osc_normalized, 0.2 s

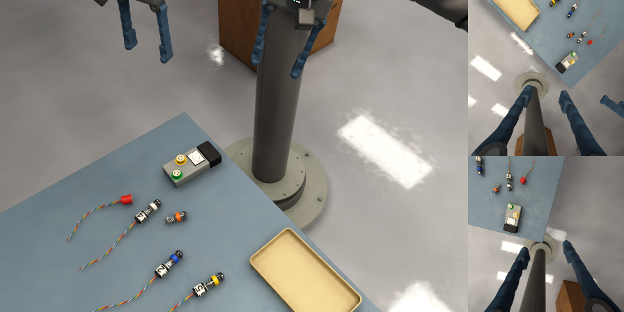R 449 -86 237, 6 -1 -100, 14 -99 1, 75. L 392 194 296, 9 -16 -98, 34 -92 18, 60. Camera 915 471 786, -49 -35 -80, -58 81 0

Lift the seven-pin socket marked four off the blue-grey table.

[0.235, 0.140, -0.165, -0.006, -0.074, -0.053, 0.42, 0.148, -0.055, -0.087, -0.220, -0.063, 0.182, 0.41]
